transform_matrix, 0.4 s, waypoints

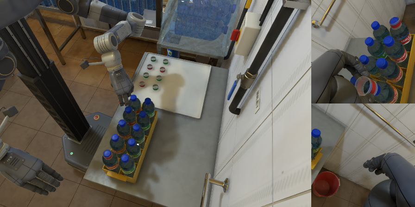R 400 -431 358, 0 0 -100, 100 0 0, 96, tips 15 -12 123, 21 106 124, 4 106 125, -13 107 122, -28 104 102. L 451 -53 281, -1 0 -100, -78 63 1, 28, tips 16 -25 124, 24 -67 125, 6 -69 125, -10 -43 57, -22 -41 52. Base. Camera 790 -457 995, -23 51 -83, 92 40 -1
right matrix: 0.000 1.000 -0.002 0.400 1.000 0.000 0.001 -0.431 0.001 -0.002 -1.000 0.358; gripper: 0.096; thumb: 0.015 -0.012 0.123; index: 0.021 0.106 0.124; middle: 0.004 0.106 0.125; ring: -0.013 0.107 0.122; little: -0.028 0.104 0.102
left matrix: -0.627 -0.779 -0.006 0.451 -0.779 0.627 0.004 -0.053 0.001 0.007 -1.000 0.281; gripper: 0.028; thumb: 0.016 -0.025 0.124; index: 0.024 -0.067 0.125; middle: 0.006 -0.069 0.125; ring: -0.010 -0.043 0.057; little: -0.022 -0.041 0.052
base: 0.000 0.000 0.000

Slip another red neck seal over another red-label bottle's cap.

right matrix: 0.000 1.000 -0.001 0.400 1.000 0.000 0.001 -0.431 0.001 -0.001 -1.000 0.358
left matrix: -0.747 -0.665 0.002 0.474 -0.665 0.747 0.002 -0.144 -0.002 0.000 -1.000 0.284; gripper: 0.014; thumb: 0.016 -0.033 0.122; index: 0.023 -0.064 0.124; middle: 0.006 -0.064 0.124; ring: -0.011 -0.043 0.056
